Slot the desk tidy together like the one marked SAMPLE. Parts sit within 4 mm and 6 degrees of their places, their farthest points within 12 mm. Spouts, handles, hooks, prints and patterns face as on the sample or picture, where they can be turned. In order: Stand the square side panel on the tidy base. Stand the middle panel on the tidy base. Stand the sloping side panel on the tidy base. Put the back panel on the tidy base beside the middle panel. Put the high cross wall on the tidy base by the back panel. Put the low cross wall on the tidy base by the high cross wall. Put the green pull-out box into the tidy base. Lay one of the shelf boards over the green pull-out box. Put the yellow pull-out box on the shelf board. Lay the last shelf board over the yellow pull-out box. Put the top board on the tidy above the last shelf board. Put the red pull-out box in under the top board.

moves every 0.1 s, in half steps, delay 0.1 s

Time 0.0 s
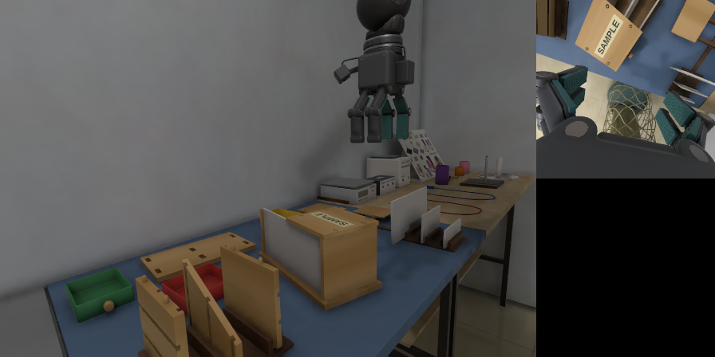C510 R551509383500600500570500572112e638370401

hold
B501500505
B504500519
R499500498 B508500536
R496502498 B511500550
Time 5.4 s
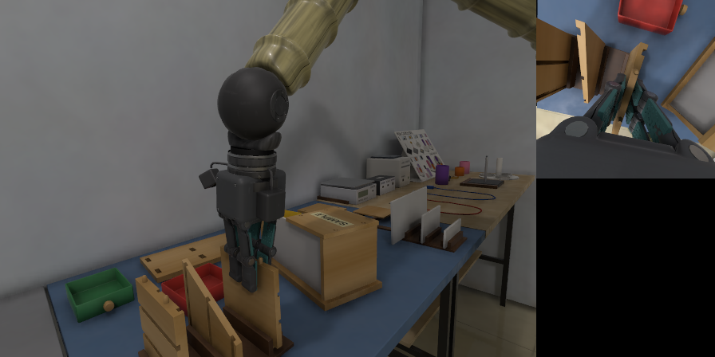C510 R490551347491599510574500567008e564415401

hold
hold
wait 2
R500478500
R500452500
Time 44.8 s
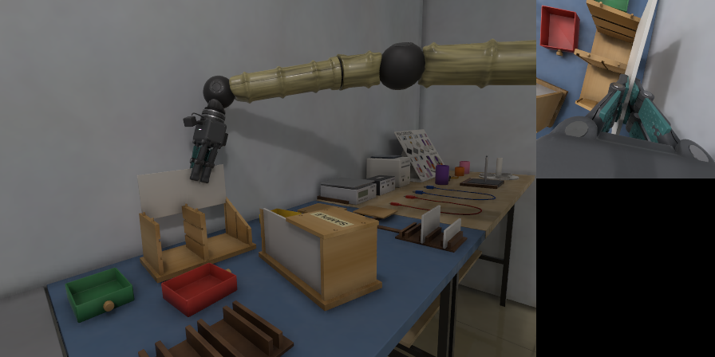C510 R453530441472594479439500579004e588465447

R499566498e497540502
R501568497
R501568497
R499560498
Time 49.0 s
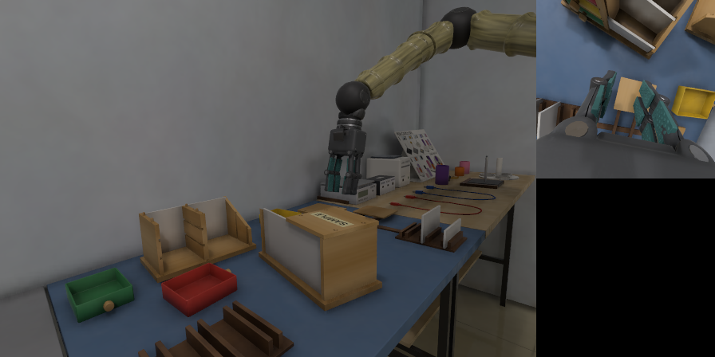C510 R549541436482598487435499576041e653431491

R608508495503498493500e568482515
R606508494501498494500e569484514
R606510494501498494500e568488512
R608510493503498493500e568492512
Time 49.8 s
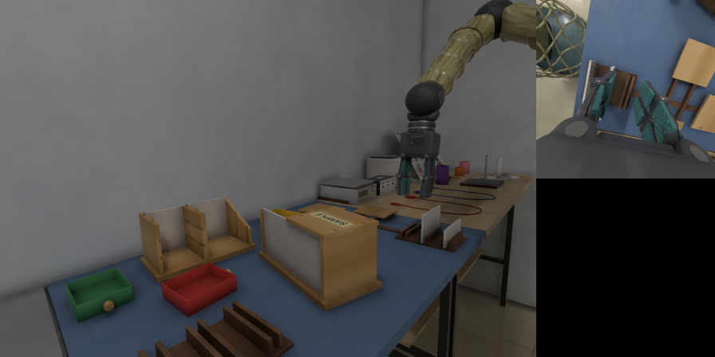C510 R597545433488599490433499574041e688424497

R544520497
R523526499
R510518501501500497500
hold
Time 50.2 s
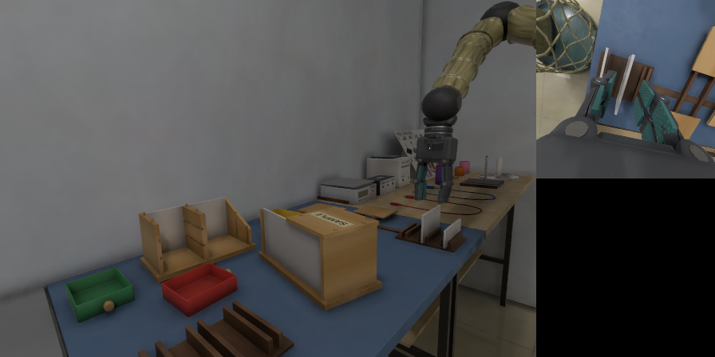C510 R604549433489599491433499574041e691426498

hold
hold
R499500498
hold
hold
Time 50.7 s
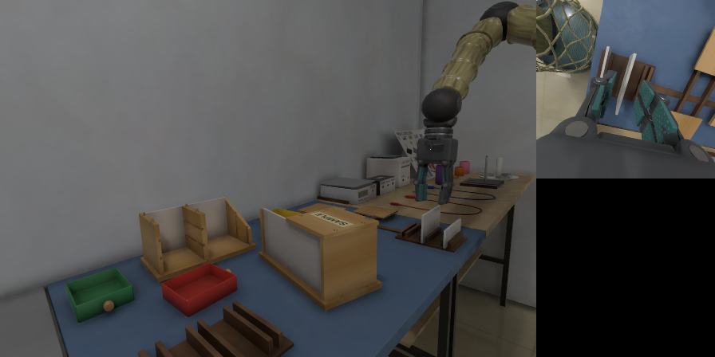C510 R604549433489599491433500574041e690426498

hold
R500518500500500500490
R500536500499500498482
R498548501e473530511
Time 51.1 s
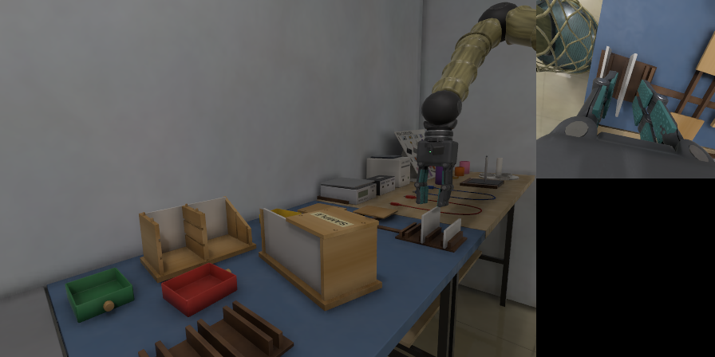C510 R604552432490599491433500574027e689426498

R498552501e476534514
R500548500e475530509
R502536499e480522506
R501518497
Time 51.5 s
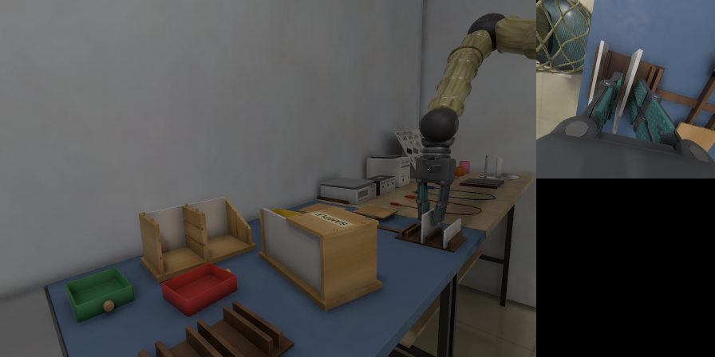C510 R604563433490599490433501574023e682434501

hold
R500500500
R500500500501500502477
hold
hold
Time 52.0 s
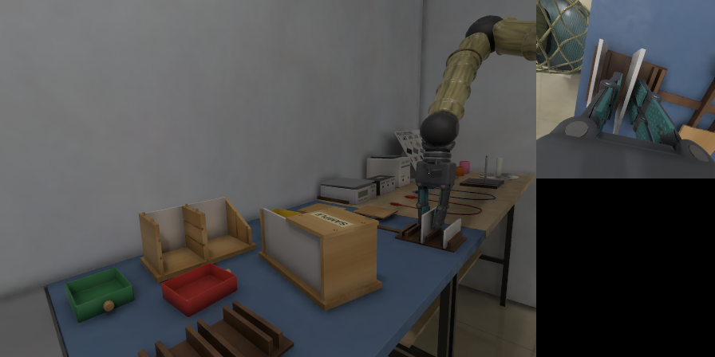C510 R604564433490599491433500574023e682434501

hold
hold
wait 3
R500476500
R500452500
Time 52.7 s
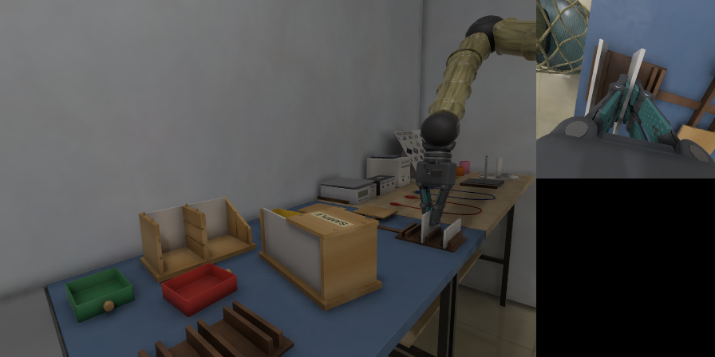C510 R604564433490599491433500574004e682434501

R497428499e536460486
R493412500e542458484
R483418499e529460483
R468434499e503468483
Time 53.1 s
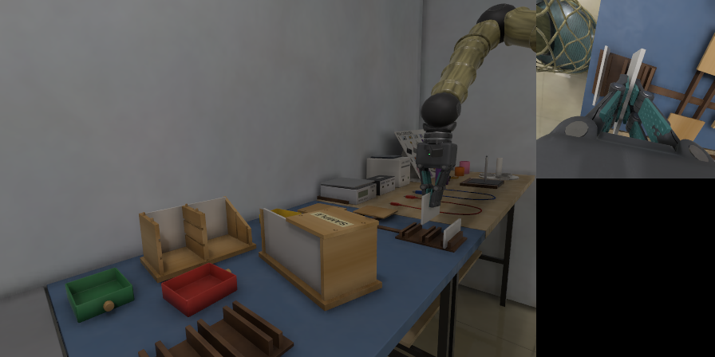C510 R603547433489599491433499574004e691424497

R448452498e477478487
R434464498499502498500e458484487
R418480500e436492487
R403488500500502500500e421498486
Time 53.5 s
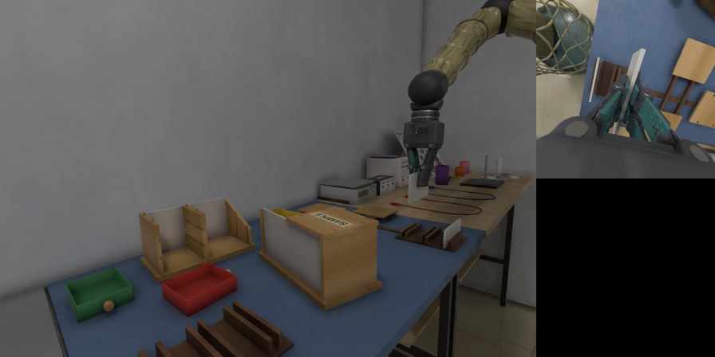C510 R593537433490599491433500574004e686420495

R393492499e412502484
R391494498501502502500e414508483
R391494498e417510481
R391494498499502503500e419512480
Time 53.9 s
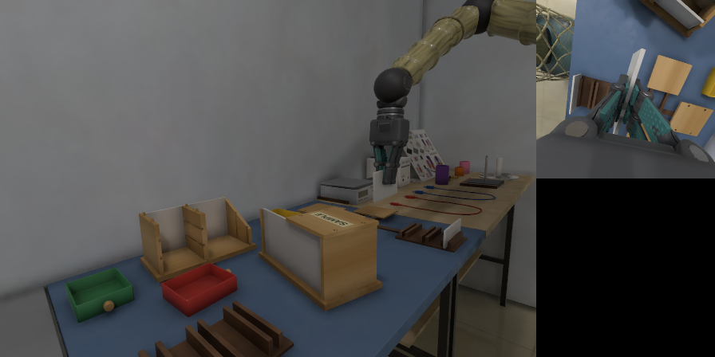C510 R571535433491599491434501575004e667421491

R391492498e421514478
R391492498501502502500e421518476
R392494500501502502500
R392494500501502502500
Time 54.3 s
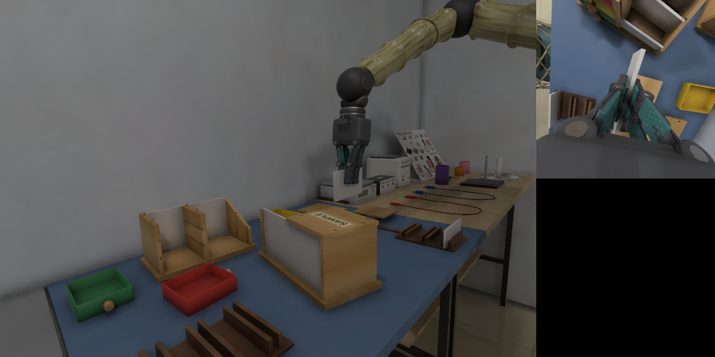C510 R547534432491599491435501576004e649424486

R392492500e424524469
R391494498501502502500e426530468
R392494500499504503500e426530465
R392494500e426530461
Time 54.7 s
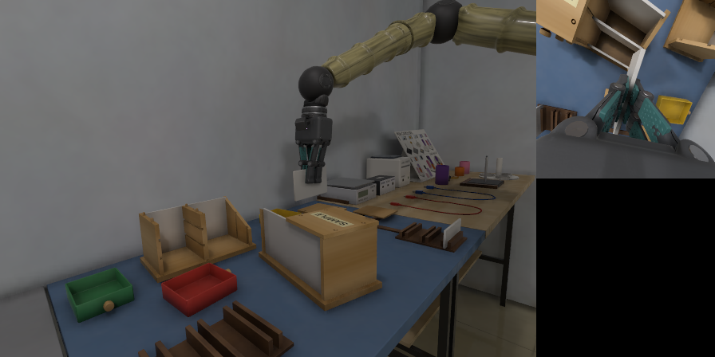C510 R520532432491599491436501577004e627432477

R392494500501502502500e425534456
R392494500e425538452
R390494501501502502500e426538446
R392494500e424542440
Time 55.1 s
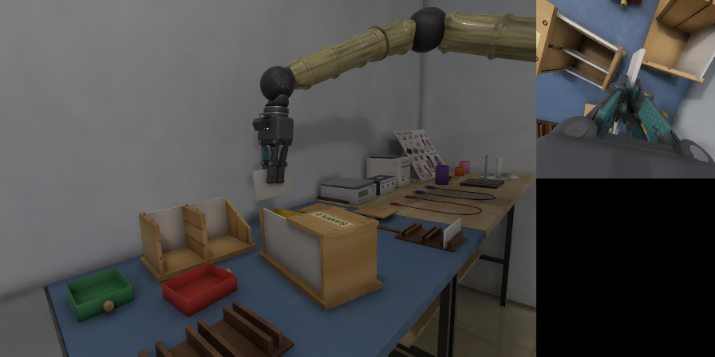C510 R499531432491599490437502578004e614438470

R392494500502502503500e425546435
R395494501502504503500e426548429
R410496502e433546432
R429500502e448542441
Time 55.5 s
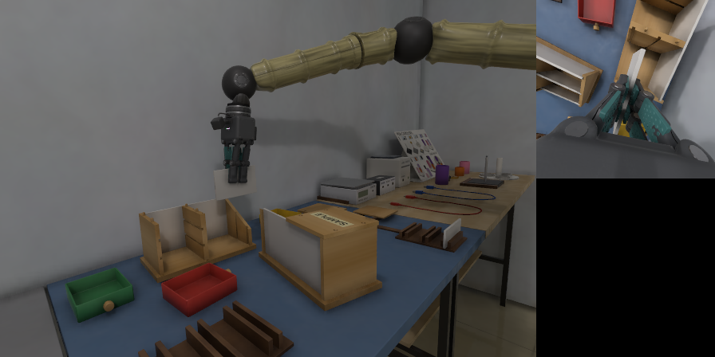C510 R473529432490599490438502579004e594451451

R455512501
R475522502
R491518504
hold
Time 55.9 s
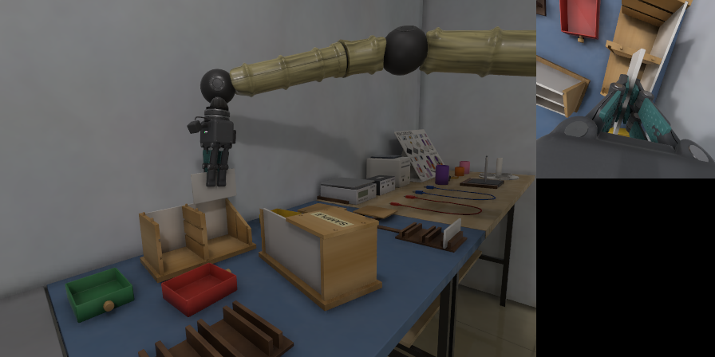C510 R464531432490599491439501579004e589457445

hold
R500498500
hold
hold
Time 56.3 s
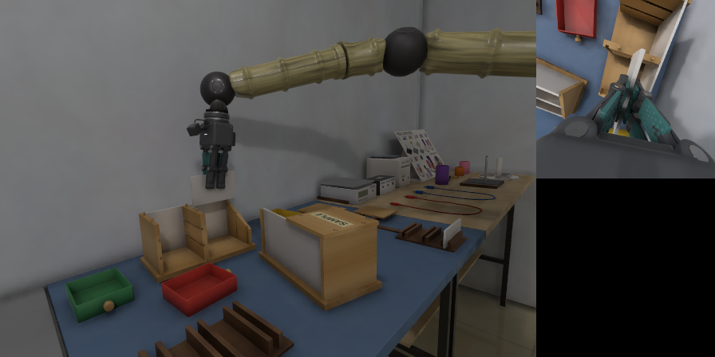C510 R464532432489599491439500579004e589457445

hold
hold
R501500502
hold
hold
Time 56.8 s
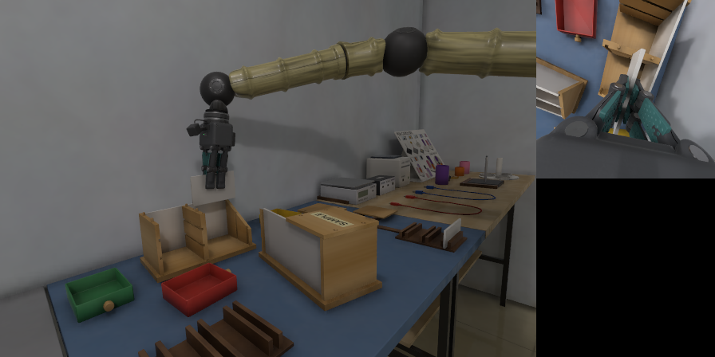C510 R464532432489599491439500579004e589457445

R499498498
R499500498
R501506497
R502512499502502499500
R500514500
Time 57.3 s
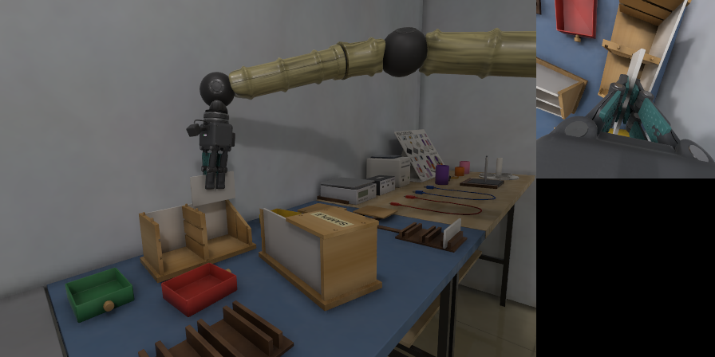C510 R464533432489599491439500579004e589457445

R500512500
R500510500
R500510500
R500508500502500499500
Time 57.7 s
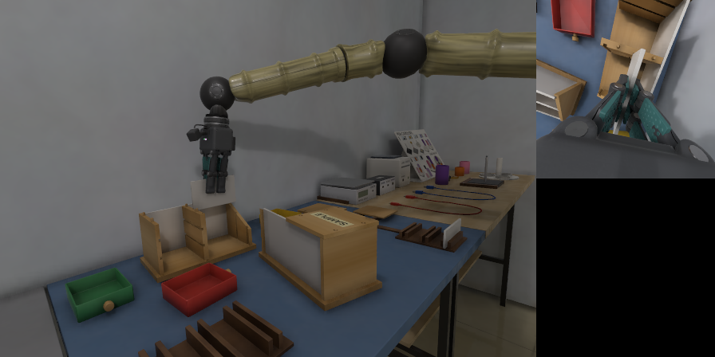C510 R464535432489599492439500580004e588458445

hold
hold
hold
R500518500
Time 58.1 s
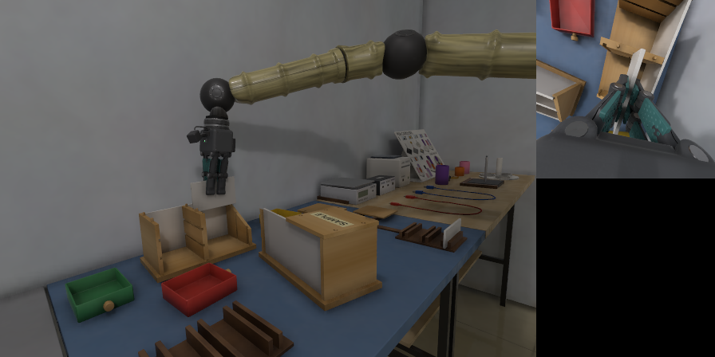C510 R464536432489599492439500579004e588459445

R500534500
R500538500
R500530500
R500522500
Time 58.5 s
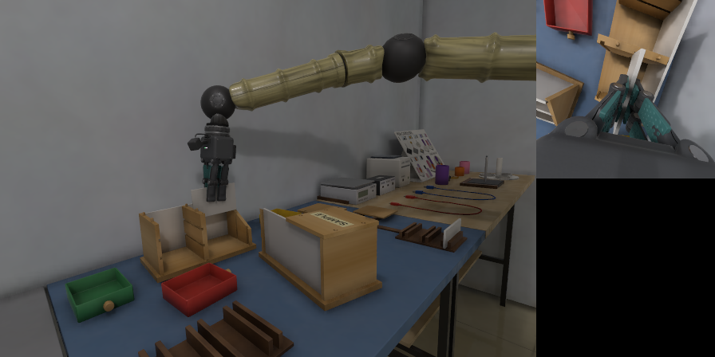C510 R464542432489599492439500579004e587462445

R500518500
R500514500
hold
hold
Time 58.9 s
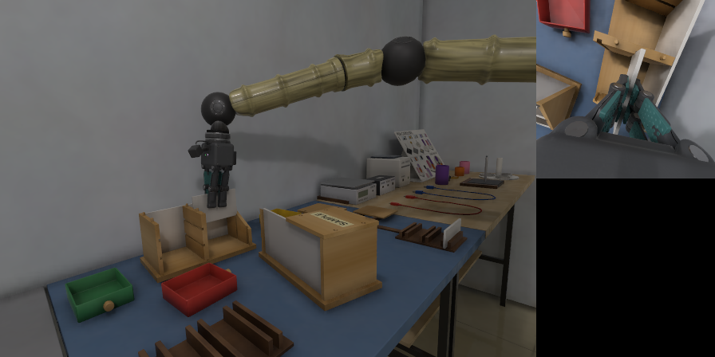C510 R464545432490599492439500580004e587463444

hold
R500522500e497518502
R500544500e497530502
R499560498e494536499
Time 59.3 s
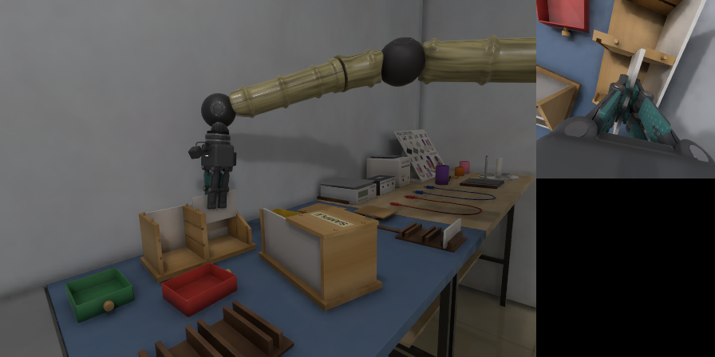C510 R464548432490599492439500580004e587466445

R499564498
R499558498
R500548500
R500538500
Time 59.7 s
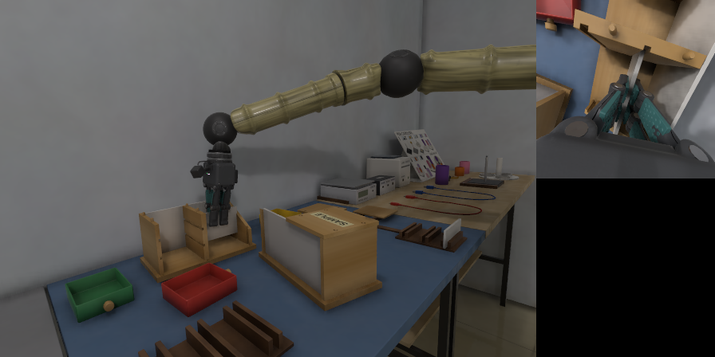C510 R464559432490599492439500579004e586472444

R499530498
R499520498
hold
hold
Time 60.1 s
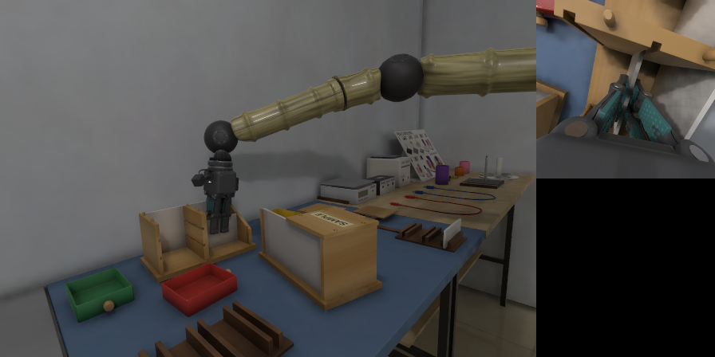C510 R464562432489599493439500579004e585473444

hold
hold
R499510498
R499504498499500498520
R499502498
